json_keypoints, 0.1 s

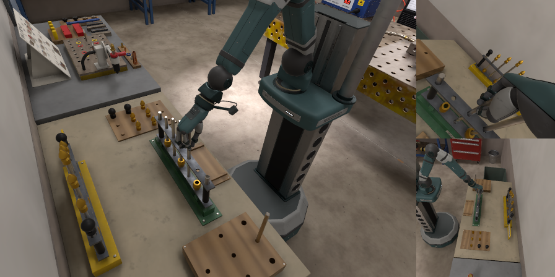R 567 55 217, 4 2 -100, 100 6 4, 3, tips 15 36 124, 23 51 126, 6 56 125. Base. Camera 881 586 837, -43 -59 -69, -83 55 5
{"arm": {"points": [561.8, 52.5, 337.2, 555.3, 54.1, 216.9, 578.4, 55.4, 217.9], "thumb": [15.0, 35.6, 124.0], "index": [23.4, 51.3, 125.6], "middle": [6.4, 56.1, 125.1]}, "base": [0.0, 0.0, 0.000]}

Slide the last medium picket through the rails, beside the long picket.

{"arm": {"points": [560.9, 52.8, 335.3, 556.1, 54.2, 215.0, 576.0, 55.3, 215.9], "thumb": [16.0, 42.6, 122.0], "index": [22.5, 48.0, 123.4], "middle": [6.2, 52.1, 123.3]}, "base": [-0.1, 0.0, 0.000]}
